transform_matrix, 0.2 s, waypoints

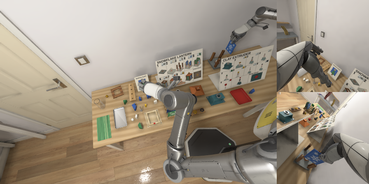R 488 -635 1032, 7 -4 -100, 53 85 0, 0, tips 18 44 134, 18 57 135, 7 49 68, -11 46 60. L 607 223 1258, 45 -52 -72, -82 -55 -11, 104, tips 9 10 133, 25 -112 135, 6 -113 135, -11 -113 131. Base. Camera 312 490 1853, 45 -25 -86, -68 -72 -15
right matrix: -0.846 0.529 0.068 0.488 0.527 0.849 -0.044 -0.635 -0.081 -0.001 -0.997 1.032; gripper: 0.000; thumb: 0.018 0.044 0.134; index: 0.018 0.057 0.135; middle: 0.007 0.049 0.068; ring: -0.011 0.046 0.060
left matrix: 0.341 -0.825 0.451 0.607 -0.648 -0.554 -0.523 0.223 0.681 -0.114 -0.723 1.258; gripper: 0.104; thumb: 0.009 0.010 0.133; index: 0.025 -0.112 0.135; middle: 0.006 -0.113 0.135; ring: -0.011 -0.113 0.131
base: 0.000 0.000 0.000

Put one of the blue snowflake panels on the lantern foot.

right matrix: -0.846 0.529 0.071 0.488 0.526 0.849 -0.049 -0.636 -0.086 -0.004 -0.996 1.023; thumb: 0.020 0.073 0.120; index: 0.023 0.030 0.120; ring: -0.011 0.045 0.061
left matrix: 0.341 -0.825 0.451 0.607 -0.646 -0.554 -0.525 0.223 0.683 -0.113 -0.722 1.259
